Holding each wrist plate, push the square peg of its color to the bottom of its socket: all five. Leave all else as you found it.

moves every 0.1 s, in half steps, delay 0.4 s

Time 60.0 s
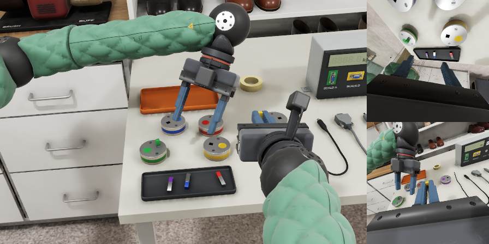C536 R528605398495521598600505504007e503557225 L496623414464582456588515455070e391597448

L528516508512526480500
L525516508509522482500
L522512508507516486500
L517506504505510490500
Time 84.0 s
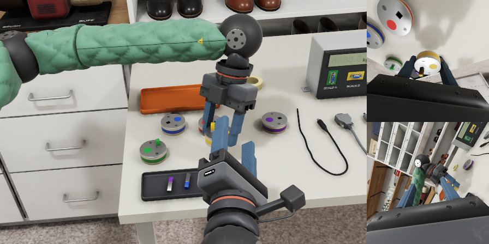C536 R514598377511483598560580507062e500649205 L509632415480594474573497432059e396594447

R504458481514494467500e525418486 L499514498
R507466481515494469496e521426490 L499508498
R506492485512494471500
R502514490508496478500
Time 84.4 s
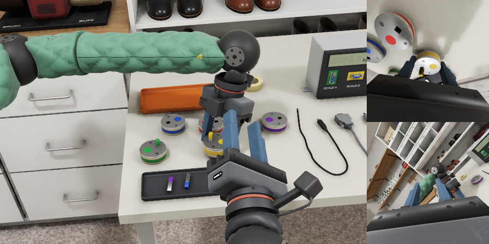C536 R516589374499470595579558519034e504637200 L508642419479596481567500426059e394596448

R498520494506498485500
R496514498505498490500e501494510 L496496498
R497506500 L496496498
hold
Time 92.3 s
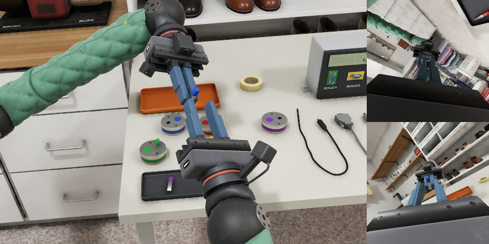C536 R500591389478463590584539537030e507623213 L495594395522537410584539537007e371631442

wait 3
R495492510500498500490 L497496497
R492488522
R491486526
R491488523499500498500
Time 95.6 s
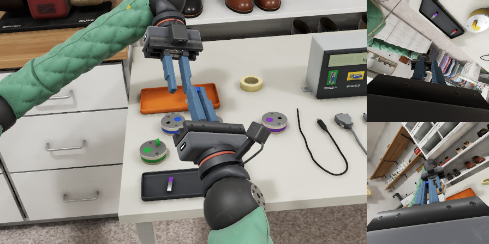C536 R498589396476464590584539537007e507619220 L490600413513556418591526532020e372627444

R496528501481504469500e506404508 L488538539532520491513e498482504
R497528503481504469500e502406512 L487538540530518493500e497486503
R497530503481506469500e499416514 L488538542532518494513e488474505
R497530503483506470500 L488540544532518494500e487480503
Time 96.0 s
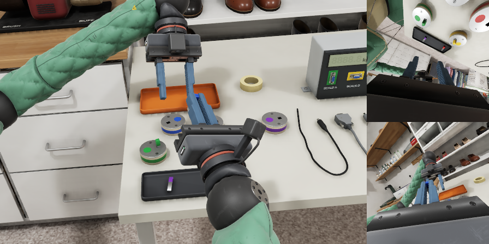C536 R498593396474476594590528532007e508610219 L488610422504573432596515522047e373625444

R496528501483504470500 L488542544530518493513e490494501
R497526503484504475500 L488540544526516494500
R497520503486504478500 L490536540523514496500
R497514500491502484500 L492528531516510497500
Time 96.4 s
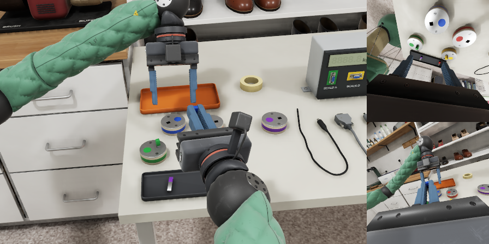C536 R498601397474495596596510526007e509592218 L486620432500587451599506511073e371622445

R499506498494500490500 L493520519512506498500
R497502497 L496508508
R496496498
hold
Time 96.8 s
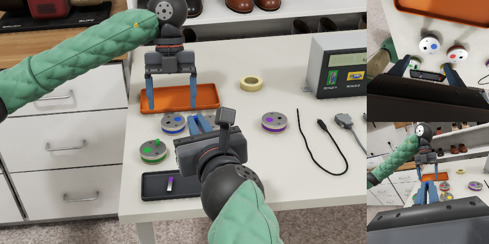C536 R498606398477510597597494523007e508578220 L484629441499595468600501500086e368623444

hold
hold
hold
hold
L497510497499500498492
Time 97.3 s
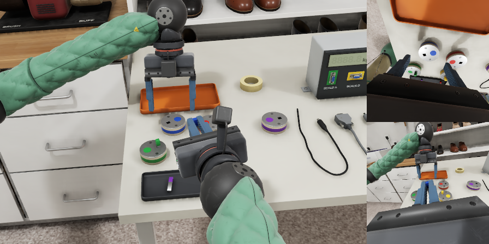C536 R498607398477513597597492524007e508574220 L483631443499596471600500498086e367624444

L497526497
L497536497502502499500
L497536497
L499532498
L499526498e497498500
L497516497e498494501
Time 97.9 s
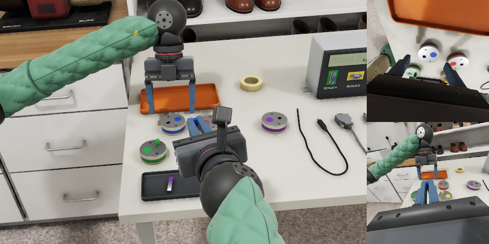C536 R498607398477513597597492524007e508574220 L483634443500595470600500498078e366625443

L497508497e501494502
L499502498
hold
hold
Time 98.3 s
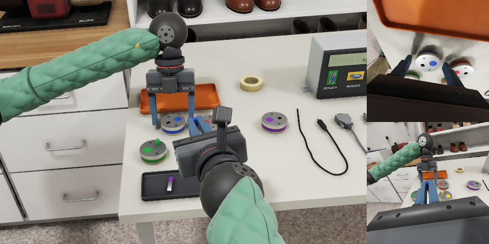C536 R498607398477513597597492524007e508574220 L483642443499596471600500497078e364627443

L499496498499500498460
L499496498499500498460
L497496497500500500460
L497496497500500500460
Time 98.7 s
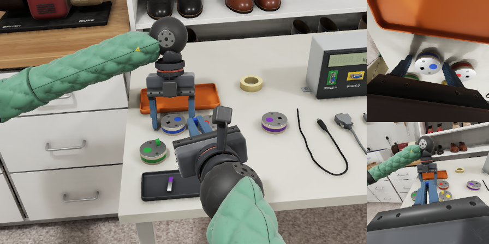C536 R498607398477513597597492524007e508574220 L483644443500596471600500497078e363627443

L499496498500500500490
L499496498500500500490
L499496498500500500490
hold
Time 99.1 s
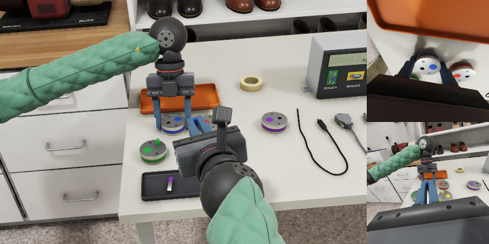C536 R498607398477513597597492524007e508574221 L483644443500596471600499497059e363627443

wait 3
L496478498
L499458496
L508440478499504498500
L517430455497508497500
L527438430498512494500
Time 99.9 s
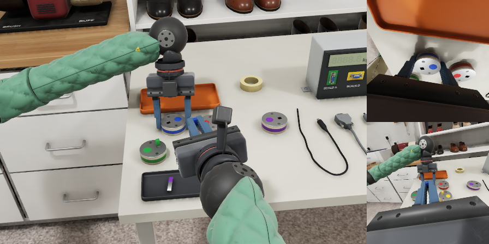C536 R498607398477513597597492524007e508574221 L483644443500596470600499497059e363627443

L533460412495516494500e533464511
L538468402492518491500e533460511
R499496496 L538474402492518491500
R500494484e497484503 L537476401494516492500
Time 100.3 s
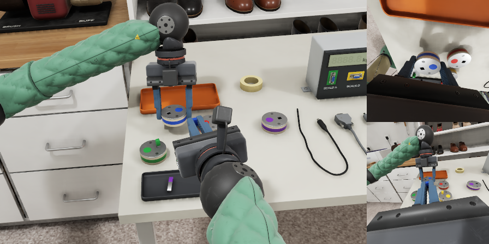C536 R498607398477513597597492524007e508574220 L485633438500595470600498494059e367624444

R504490471500502500500e498474491 L538476402494516492500
R506486458e501476476 L533478412495512494500
R505486459e502486477 L524482430496508495500
R497496497499500498500e498498513 L517486449496506498500
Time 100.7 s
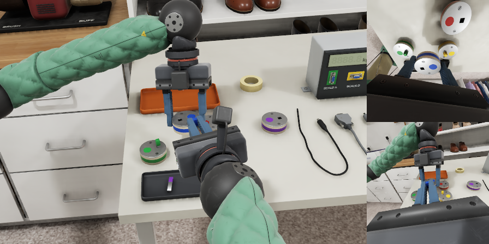C536 R498607398477513597597492524007e508574220 L493626418501594466598492482059e374617446

R490508537e491508552 L511490470496504498500
R488510544e491512555 L504496486
R491506526e494512536
R494498508
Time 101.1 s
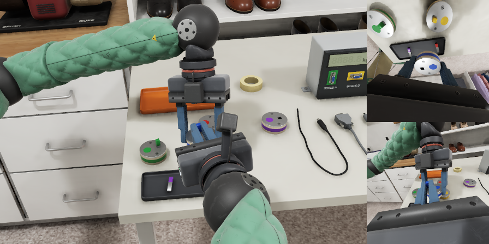C536 R499605390478513597597492523007e508570213 L501622400502593463595488473059e383608447

hold
L497494497
R499498498
L499496498
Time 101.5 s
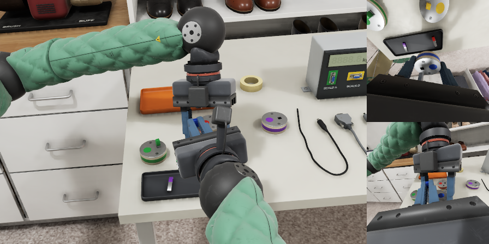C536 R498607398478514597597492523007e507572221 L503622396501592461595486471059e385606448

hold
hold
R497496497
hold
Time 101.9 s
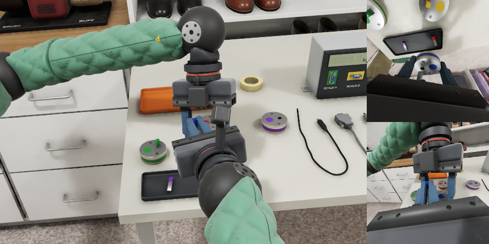C536 R498607398478514597597492523007e507572221 L503622396502592461595486471059e385606448

L497496500
L497496500
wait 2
R499498498
R500502497498500501500
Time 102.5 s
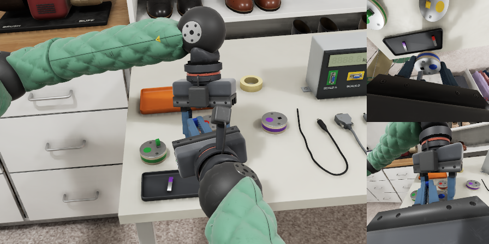C536 R498607398478514597597492523007e507572221 L503622396501592461595486471059e385606448

R500506497
R499506496
R499506496
R499508496
R497508497
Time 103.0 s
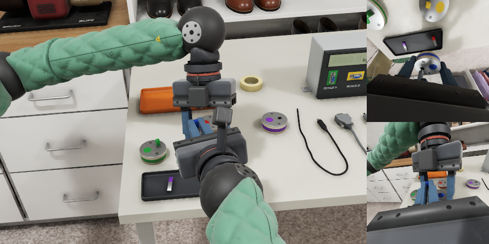C536 R498608398478514597597492523007e507572221 L503622396502592461595486471059e385606448

R497508497
R499506496
R497494497
hold
